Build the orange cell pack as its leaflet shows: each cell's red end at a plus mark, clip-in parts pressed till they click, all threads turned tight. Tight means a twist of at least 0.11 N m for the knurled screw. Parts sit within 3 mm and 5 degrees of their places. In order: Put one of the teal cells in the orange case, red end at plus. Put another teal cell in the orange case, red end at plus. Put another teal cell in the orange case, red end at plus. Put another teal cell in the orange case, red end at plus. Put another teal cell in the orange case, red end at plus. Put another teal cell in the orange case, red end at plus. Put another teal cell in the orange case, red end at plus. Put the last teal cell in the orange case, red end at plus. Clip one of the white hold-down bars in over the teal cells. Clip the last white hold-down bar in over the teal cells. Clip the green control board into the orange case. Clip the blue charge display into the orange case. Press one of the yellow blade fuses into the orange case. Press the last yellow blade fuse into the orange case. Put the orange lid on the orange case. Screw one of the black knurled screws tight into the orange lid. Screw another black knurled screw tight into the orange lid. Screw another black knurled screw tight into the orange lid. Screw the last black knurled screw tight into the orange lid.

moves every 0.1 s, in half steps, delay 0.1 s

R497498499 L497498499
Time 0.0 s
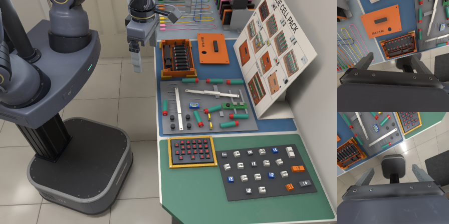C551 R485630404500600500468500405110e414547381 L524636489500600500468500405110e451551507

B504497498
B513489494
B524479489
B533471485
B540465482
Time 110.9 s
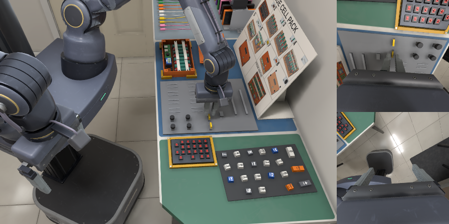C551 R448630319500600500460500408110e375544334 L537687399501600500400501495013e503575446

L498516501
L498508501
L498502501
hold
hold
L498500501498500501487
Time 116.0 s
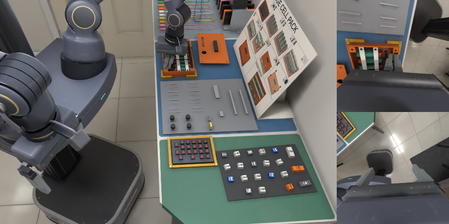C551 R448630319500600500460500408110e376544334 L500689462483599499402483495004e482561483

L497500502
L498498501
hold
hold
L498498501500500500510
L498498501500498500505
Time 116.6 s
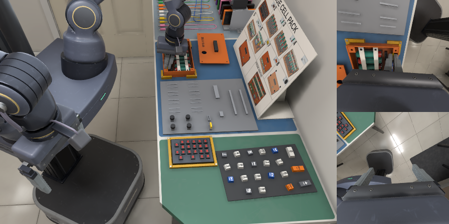C551 R448630319500600500460500408110e376544334 L500690462483599499402483495004e482562483

L498496501
L497488499500500500500
L496480501501500497500
L504486502502500482500
L506498501502500467500
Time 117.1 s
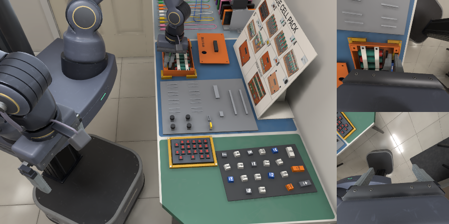C551 R448630319500600500460500408110e375544334 L501688462486599499401486494008e480560483

L504506499501500476500
L501510497499500491500
L500512500
L498510501
hold
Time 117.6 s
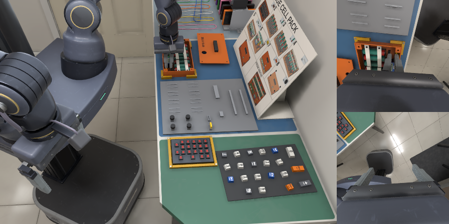C551 R448630319500600500460500408110e376544334 L502689462500600500400500494008e479557480

L498508501
L498492501
L498478501
L497478499
hold
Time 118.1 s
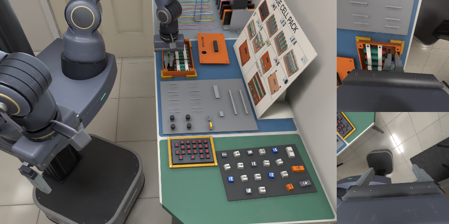C551 R448630319500600500460500408110e376544334 L502686462500600500400500494008e476556480

hold
L500498500
L501496497500500500505
L508492480
L520490458
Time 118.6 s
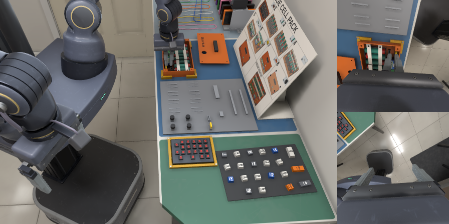C551 R448630319500600500460500408110e376544334 L502685461500600500400500494008e475555480

L535492429
L544496407e545518463
L551498395e553524456
L551500395e553526449
L550500393e549528444
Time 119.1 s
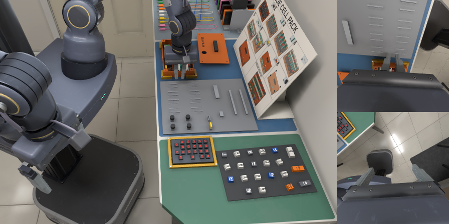C551 R448630319500600500460500408110e376544334 L514684439500600500400500494013e484559472

L552498389
L552498394
L551500395500502500500
L551500392
L549500396
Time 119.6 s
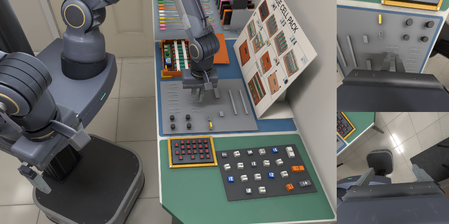C551 R448630319500600500460500408110e375544334 L528684409499600500400499495013e497568456

L546498406
L538500423
L520508458
L506516487
L501512502
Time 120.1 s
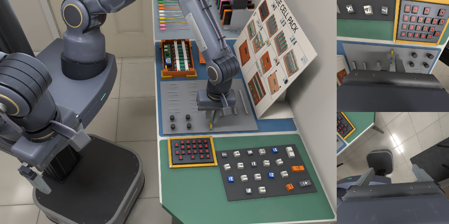C551 R448630319500600500460500408110e375544334 L537686390499600501400499495013e503577441

L499504503
hold
hold
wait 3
L500508500
L501518502
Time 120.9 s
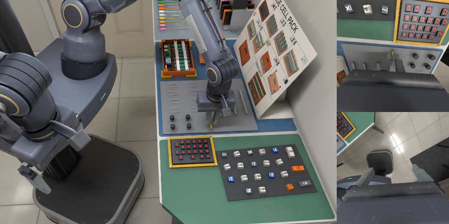C551 R448630319500600500460500408110e375544334 L537687390500600500400500495013e504578440

L501520502
L499516503
L498510501
hold
hold
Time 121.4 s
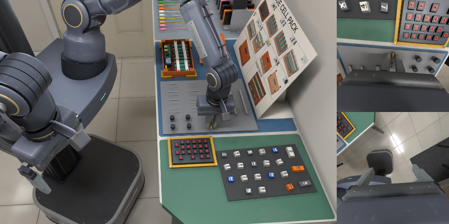C551 R448630319500600500460500408110e375544334 L538691390499600500400499495013e505581439

hold
L498498501499500498487
hold
hold
hold
hold
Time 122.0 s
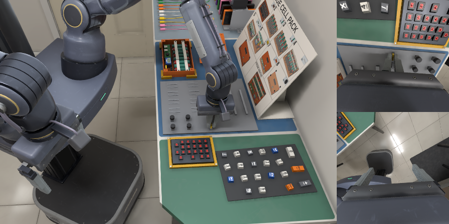C551 R448630319500600500460500408110e375544334 L538691390500600500400500495005e505581439

hold
L498490501
L498472501
L492458520
L475456552
L462464587
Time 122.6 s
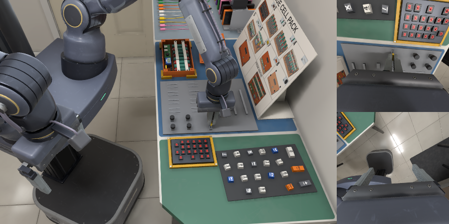C551 R448630319500600500460500408110e375544334 L538687390500600500400500495004e503577442

L450482609
L445496620
L444500623
L442498624
L442498624
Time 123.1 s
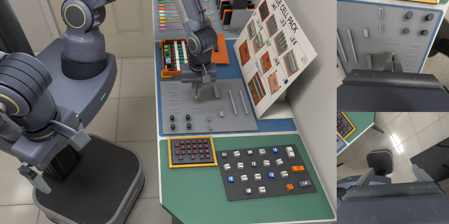C551 R448630319500600500460500408110e375544334 L525682420501600499400501495004e493564461

L445500620
L443500625501498502500
L446498614
L451498601
L464504573
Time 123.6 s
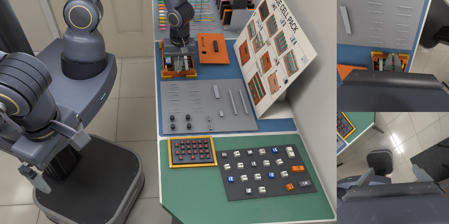C551 R448630319500600500460500408110e376544334 L510682452500600499400500494004e478556478

L485514531
L497514507
L500508500
hold
hold
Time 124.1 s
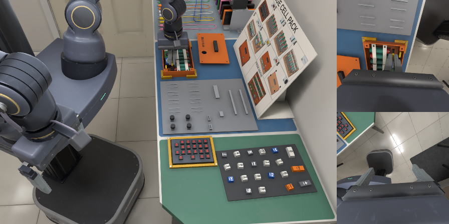C551 R448630319500600500460500408110e376544334 L505684462500600500400500494004e475556481

hold
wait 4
L498510501
L497520502
L497518499
L497512499
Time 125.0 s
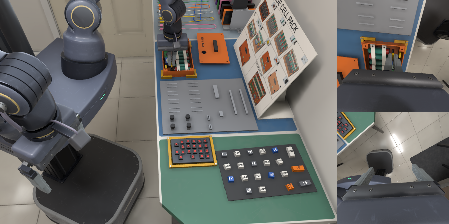C551 R448630319500600500460500408110e376544334 L505687462500600500400500494004e478557481

L498508501
L498506501
L498504501
hold
hold
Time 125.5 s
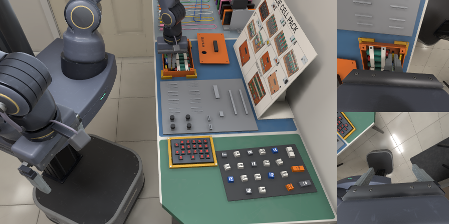C551 R448630319500600500460500408110e376544334 L505689462500600500400500494004e480558480

L498506501e505506504
L498512501e511510502
L498516501e516512499
L498518501e517510496
Le512508497
hold
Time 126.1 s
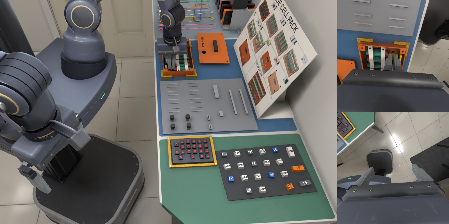C551 R448630319500600500460500408110e376544334 L505690462500600500400500494004e481559480

L498506501500500500500
L498500501
hold
hold
hold
L498500501500500500510
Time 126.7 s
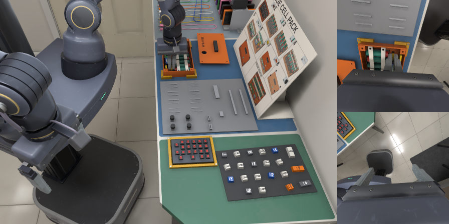C551 R448630319500600500460500408110e376544334 L505690462500600500400500494004e481559480

hold
hold
hold
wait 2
L499496498
L499482498
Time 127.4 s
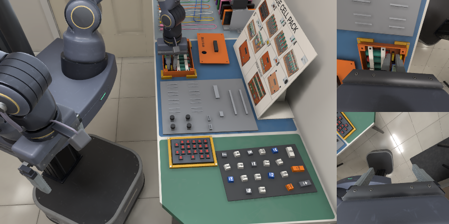C551 R448630319500600500460500408110e376544334 L505690462500600500400500494014e481559480

L498468501
L497474502
hold
hold
hold
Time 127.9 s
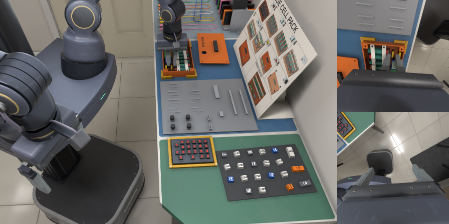C551 R448630319500600500460500408110e376544334 L505686462500600500400500494014e477557481

L520492516500502500512
L545484535
L572488556500502500500
L595494572500504500500
L604498578500504500500
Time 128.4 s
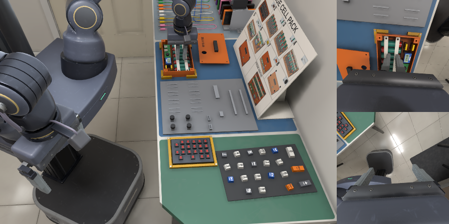C551 R448630319500600500460500408110e376544334 L517684471500600500400500496021e477558485

L604498578499504498500
L606498581501504497500
L603498581502504499500
L593498568502504499500
L579500558
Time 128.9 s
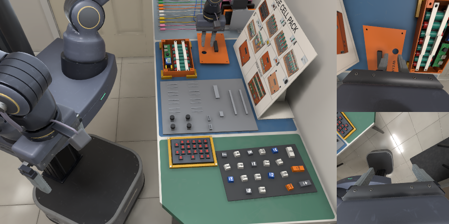C551 R448630319500600500460500408110e376544334 L546684492499600500400499500026e486571493

L544508534
L515514512
L500508500
L496502498500502500500
L497498499
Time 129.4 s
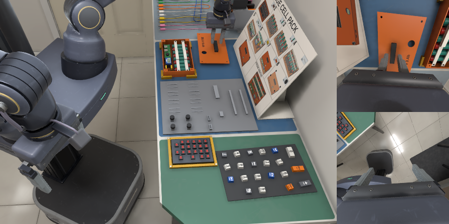C551 R448630319500600500460500408110e375544334 L554686499500600500400500501026e491580496

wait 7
L498498497
hold
hold
hold
hold
hold
hold
L497510499
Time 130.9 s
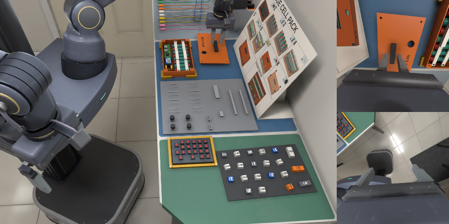C551 R448630319500600500460500408110e376544334 L554686498499600500400499501026e492580496

L498524501501498497500
L498526501
L498518501500500500500
L497508499
hold
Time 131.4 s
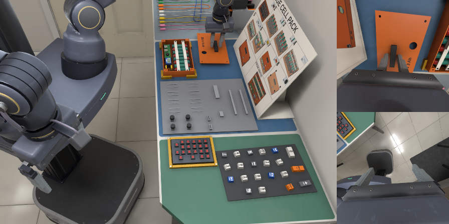C551 R448630319500600500460500408110e376544334 L554691498500600500400500501026e493583496

hold
hold
L498498501500500500474
hold
L497498499
hold
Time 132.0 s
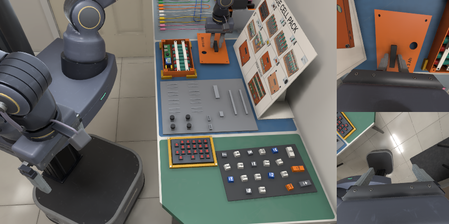C551 R448630319500600500460500408110e376544334 L554691499500600500400500501026e493583496

hold
hold
L497494499
L497480499
L493464497
L472452487500498500500
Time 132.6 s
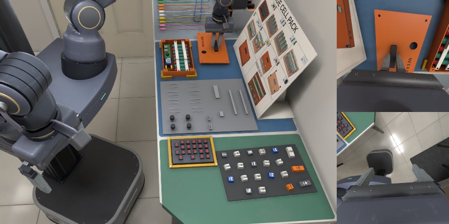C551 R448630319500600500460500408110e376544334 L554690499500600500400500501015e493582496

L445450474500496500500
L415464462500496500500
L394484455500496500500
L386494450500496500500
L391496450498496501500
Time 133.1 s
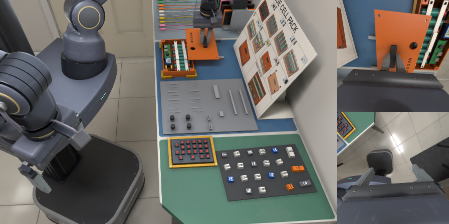C551 R448630319500600500460500408110e376544334 L537681491501600500400501498015e481567493

L402496456498496501500
L420498466
L451508480501498502500
L483516492
L499512498
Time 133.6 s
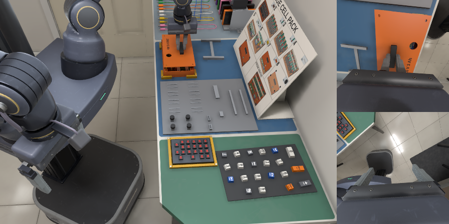C551 R448630319500600500460500408110e376544334 L514681481501600500400501495015e472557488

hold
hold
hold
hold
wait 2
L497506502e502508511
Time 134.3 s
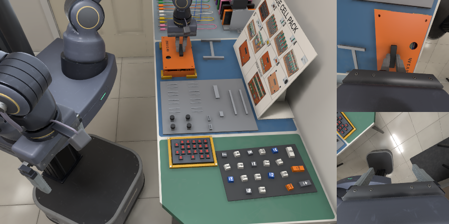C551 R448630319500600500460500408110e376544334 L514683481500600500400500495015e473558489

L498514504498500501500e506512513
L498514504
L498508501
L497504499
L497504499
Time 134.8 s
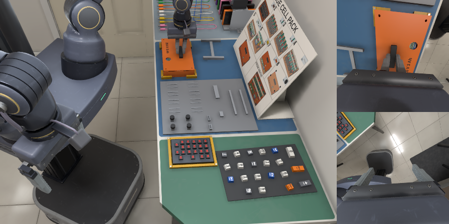C551 R448630319500600500460500408110e376545334 L514686481499600500400499495015e475560490

hold
hold
L497500499500500500510
L499500498500500500509
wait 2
L498500501
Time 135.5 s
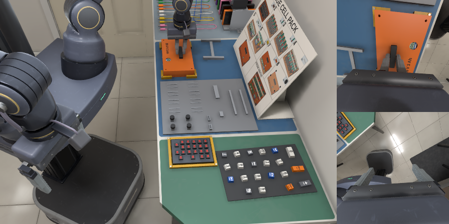C551 R448630319500600500460500408110e376545334 L514687481500600500400500495024e475561490

hold
L498496501
L497482499
L497470492499494498500
L499472455500462500500
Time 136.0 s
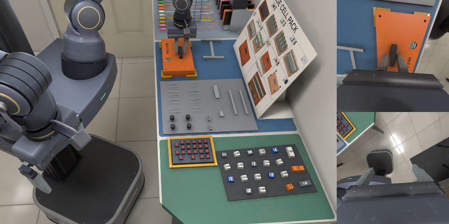C551 R448630319500600500460500408110e376545334 L514684481500600500400500494024e474560490

L503478417500430500500
L505488391500412500500
L504494385500408500500
L502498382500406500500
L503498376500400500500
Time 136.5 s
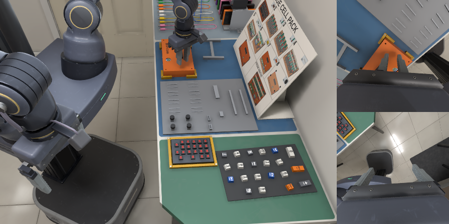C551 R448630319500600500460500408110e376545334 L516681456500600500427500431024e477556478

L504500375500400500500
L504500371498396501500
L506498370497394499500
L504498368499392498500
L504498371500396500500
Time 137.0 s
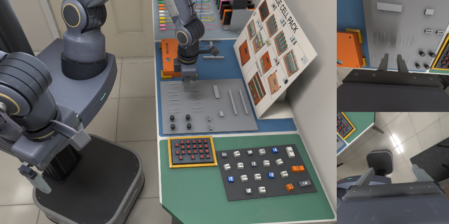C551 R448630319500600500460500408110e375545334 L517681422500600500515500401024e485556452

L503498366498394501500
L504504378499400498500e491522398
L504512400499412498500e491526410
L502518437497440499500
L500520474497474499500
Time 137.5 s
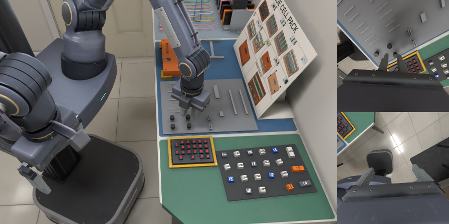C551 R448630319500600500460500408110e375544334 L518683390500600500586500449024e483561423

L499516498500494500500
hold
hold
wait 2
L499500503
L501500504
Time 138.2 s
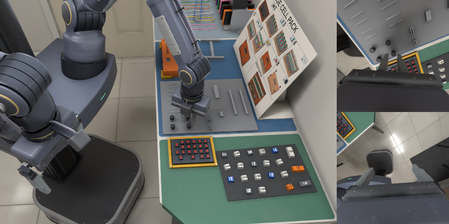C551 R448630319500600500460500408110e375544334 L518685388500600500589500455024e483563419

hold
hold
hold
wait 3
L501510502
L503522501
